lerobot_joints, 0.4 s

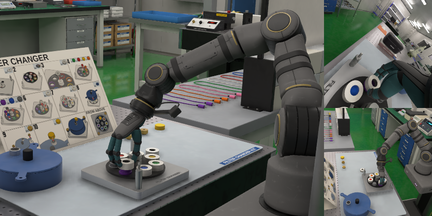R joints 56 46 67 108 -10 41 -70, 465 81 76, 0 -1 -100, 25 97 -1, 32, tips 12 16 105, 20 61 106, 5 60 106. Torso joints 502. Base. Camera -357 995 537, 60 -76 -26, -78 -63 4
{"j1.pos": 56.4, "j2.pos": 46.0, "j3.pos": 67.0, "j4.pos": 107.8, "j5.pos": -9.5, "j6.pos": 40.6, "j7.pos": -70.2, "grip.pos": 40, "thumb_x.pos": 12.4, "thumb_y.pos": 15.9, "thumb_z.pos": 104.8, "index_x.pos": 19.9, "index_y.pos": 60.5, "index_z.pos": 105.6, "middle_x.pos": 5.3, "middle_y.pos": 60.2, "middle_z.pos": 105.7, "t1.pos": 501.6, "forward.pos": 0.0, "left.pos": 0.0, "turn_left.pos": 0.0}

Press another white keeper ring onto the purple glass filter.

{"j1.pos": 55.7, "j2.pos": 46.3, "j3.pos": 66.6, "j4.pos": 107.3, "j5.pos": -9.7, "j6.pos": 40.5, "j7.pos": -70.0, "grip.pos": 21, "thumb_x.pos": 13.2, "thumb_y.pos": 25.0, "thumb_z.pos": 103.7, "index_x.pos": 19.0, "index_y.pos": 54.7, "index_z.pos": 104.7, "middle_x.pos": 5.3, "middle_y.pos": 56.3, "middle_z.pos": 104.6, "t1.pos": 501.6, "forward.pos": 0.1, "left.pos": 0.1, "turn_left.pos": 0.0}
